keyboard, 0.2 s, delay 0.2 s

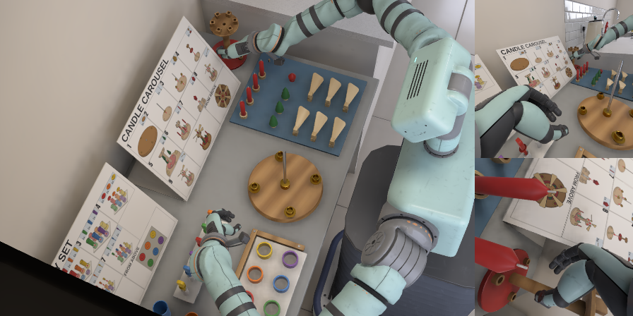R -139 1565 1185, -31 65 70, -91 1 -41, 40, tips 13 13 105, 18 66 105, 4 66 105. L -121 1462 582, 50 79 36, 59 -1 -81, 16, tips 13 -25 105, 18 -54 105, 3 -53 105. Base. Camera 2453, -7 89 46, 100 8 0

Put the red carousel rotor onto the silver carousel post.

R> a9 f7 w17 i1 x1
